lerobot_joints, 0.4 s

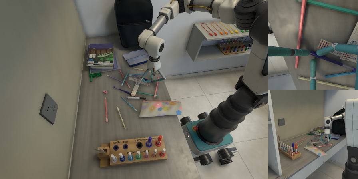R joints 57 74 -73 115 -107 78 -92, 389 -316 -8, 0 0 -100, 69 -72 0, 20, tips 0 -17 168, 14 8 167, -14 8 167. Torso joints 308. Base. Camera 622 250 697, -12 -60 -79, -97 23 -3
{"j1.pos": 56.9, "j2.pos": 74.5, "j3.pos": -72.9, "j4.pos": 115.3, "j5.pos": -107.1, "j6.pos": 77.6, "j7.pos": -92.4, "grip.pos": 11, "thumb_x.pos": 0.0, "thumb_y.pos": -16.5, "thumb_z.pos": 167.6, "index_x.pos": 14.1, "index_y.pos": 7.9, "index_z.pos": 167.3, "middle_x.pos": -14.4, "middle_y.pos": 8.3, "middle_z.pos": 167.5, "t1.pos": 308.0, "forward.pos": 0.0, "left.pos": 0.0, "turn_left.pos": 0.0}

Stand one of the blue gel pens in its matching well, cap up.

{"j1.pos": 55.8, "j2.pos": 73.8, "j3.pos": -73.5, "j4.pos": 114.4, "j5.pos": -108.3, "j6.pos": 76.2, "j7.pos": -92.3, "grip.pos": 12, "thumb_x.pos": 0.0, "thumb_y.pos": -16.0, "thumb_z.pos": 167.6, "index_x.pos": 13.8, "index_y.pos": 8.4, "index_z.pos": 166.9, "middle_x.pos": -14.6, "middle_y.pos": 8.4, "middle_z.pos": 167.6, "t1.pos": 308.1, "forward.pos": -0.1, "left.pos": 0.0, "turn_left.pos": 0.0}
